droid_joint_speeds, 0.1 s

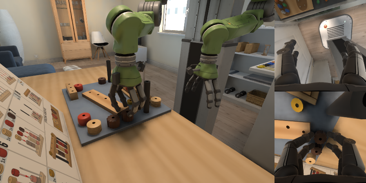R joints -42 31 13 46 145 109 74, 477 157 836, 0 0 -100, -39 92 0, 33, tips 19 -24 146, 18 25 146, -18 25 146, -18 -24 146. L joints -2 -64 23 122 29 -96 107, 142 197 808, 0 0 -100, -26 -97 0, 126, tips 18 74 147, 18 -74 147, -18 -74 147, -18 74 147. Torso joints 784. Base. Camera 665 528 1095, -47 -77 -43, -85 52 0

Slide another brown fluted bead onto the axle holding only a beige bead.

[-0.01, 0.05, -0.08, -0.07, 0.06, -0.14, 0.08, 0.78, -0.010, -0.066, 0.000, 0.000, 0.052, 0.001, 0.000, 0.052, 0.001, 0.000, -0.047, 0.001, -0.01, 0.00, 0.00, 0.00, 0.00, 0.00, 0.00, 0.00, 0.000, 0.000, 0.000, 0.000, 0.000, 0.000, 0.000, 0.000, 0.000, 0.000, 0.000, 0.000, 0.000, 0.000, 0.000, 0.00]
